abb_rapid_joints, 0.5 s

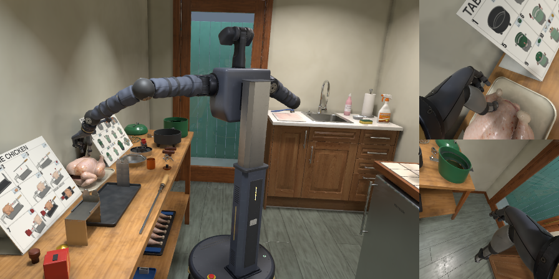R joints 20 65 -8 120 61 -78 21, 490 -351 259, 0 0 -100, 99 17 0, 96, tips 15 -12 123, 21 106 124, 4 106 125, -13 107 122, -28 104 102. L joints 85 109 -117 75 117 -25 -25, 282 752 123, 0 0 -100, -91 -42 0, 28, tips 15 -17 124, 15 -76 125, 6 -44 75, -10 -40 66, -21 -39 60. Torso joints 817. Base. Camera -1261 951 613, 82 -50 -27, -51 -86 4
T_ROB_R: MoveAbsJ [19.8,64.8,-8.1,119.5,61.0,-78.1,21.4], vmax, fine, tool0;
T_ROB_R: g_MoveTo 96.0;
T_ROB_R: Set_thumb [15.0,-12.1,123.1];
T_ROB_R: Set_index [21.1,105.7,124.2];
T_ROB_R: Set_middle [4.0,106.3,125.3];
T_ROB_R: Set_ring [-12.5,106.7,121.6];
T_ROB_R: Set_little [-28.2,104.4,102.2];
T_ROB_L: MoveAbsJ [85.4,109.5,-116.5,75.4,117.3,-25.3,-25.2], vmax, fine, tool0;
T_ROB_L: g_MoveTo 28.1;
T_ROB_L: Set_thumb [14.6,-16.6,124.5];
T_ROB_L: Set_index [15.2,-75.8,125.2];
T_ROB_L: Set_middle [6.2,-43.6,74.5];
T_ROB_L: Set_ring [-9.9,-40.2,66.2];
T_ROB_L: Set_little [-21.4,-39.1,59.8];
Set_torso [817.1];
Set_base [0.0,0.0,0.0];

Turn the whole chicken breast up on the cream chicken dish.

T_ROB_R: MoveAbsJ [19.7,64.9,-8.0,119.7,61.0,-78.1,21.5], vmax, fine, tool0;
T_ROB_R: Set_thumb [14.9,-12.0,123.1];
T_ROB_R: Set_ring [-12.6,106.7,121.6];
T_ROB_L: MoveAbsJ [89.1,108.4,-122.7,73.7,121.3,-23.1,-29.4], vmax, fine, tool0;
T_ROB_L: g_MoveTo 27.7;
T_ROB_L: Set_thumb [14.7,-17.1,124.3];
T_ROB_L: Set_index [15.2,-75.9,125.2];
T_ROB_L: Set_middle [5.8,-43.7,74.2];
T_ROB_L: Set_little [-21.2,-39.1,59.9];
